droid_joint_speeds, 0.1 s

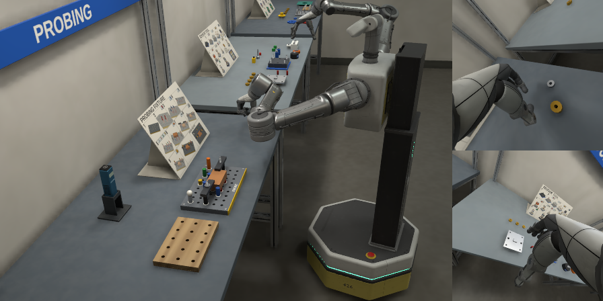R joints 10 110 18 122 98 -72 41, 509 -444 297, 0 0 -100, 100 0 0, 104, tips 9 -10 133, 25 112 135, 7 113 135, -11 113 131. L joints 60 64 -59 135 50 -76 65, 574 162 58, 0 1 -100, -94 33 0, 17, tips 16 -27 122, 18 -74 124, 7 -47 80, -11 -44 71. Torso joints 584. Base. Camera -311 1986 1000, 43 -76 -48, -89 -46 -5

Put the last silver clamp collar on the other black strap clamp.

[0.00, 0.00, 0.00, 0.00, 0.00, -0.01, 0.00, 0.00, 0.000, 0.000, 0.000, 0.000, 0.000, 0.000, 0.000, 0.000, 0.000, 0.000, 0.000, 0.000, 0.13, -0.54, -0.19, -0.29, -0.18, -0.09, -0.04, 0.83, 0.000, 0.000, 0.000, 0.000, 0.000, 0.000, 0.000, 0.000, 0.000, 0.000, 0.000, 0.000, 0.000, 0.000, 0.000, 0.00]
